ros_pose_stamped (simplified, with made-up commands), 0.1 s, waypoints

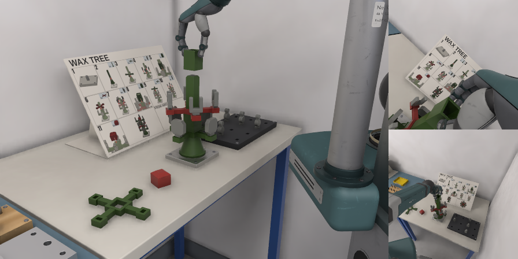R 367 396 1096, 1 1 -100, 64 77 1, 32, tips 15 23 124, 21 70 125, 4 70 126. Base. Camera -572 439 1220, 94 -5 -34, -5 -100 1
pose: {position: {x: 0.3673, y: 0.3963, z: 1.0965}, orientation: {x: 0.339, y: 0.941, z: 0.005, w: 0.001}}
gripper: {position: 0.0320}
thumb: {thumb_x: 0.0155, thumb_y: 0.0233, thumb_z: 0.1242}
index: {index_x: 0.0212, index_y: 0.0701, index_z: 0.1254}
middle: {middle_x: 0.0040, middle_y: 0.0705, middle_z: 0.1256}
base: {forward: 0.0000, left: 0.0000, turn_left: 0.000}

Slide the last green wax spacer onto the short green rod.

pose: {position: {x: 0.3667, y: 0.3982, z: 1.0921}, orientation: {x: 0.339, y: 0.941, z: 0.004, w: 0.001}}
gripper: {position: 0.0183}
thumb: {thumb_x: 0.0161, thumb_y: 0.0310, thumb_z: 0.1228}
index: {index_x: 0.0210, index_y: 0.0644, index_z: 0.1244}
middle: {middle_x: 0.0040, middle_y: 0.0679, middle_z: 0.1250}
base: {forward: -0.0001, left: 0.0000, turn_left: -0.001}
